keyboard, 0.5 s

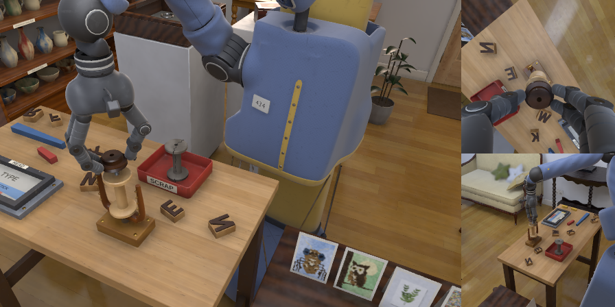R -209 437 563, 0 100 0, -89 0 -47, 44, tips 0 -34 176, 15 33 178, -15 33 178. Base. Camera 646, 3 60 80, 100 -4 0

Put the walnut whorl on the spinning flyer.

> d2 f5 w1 x15
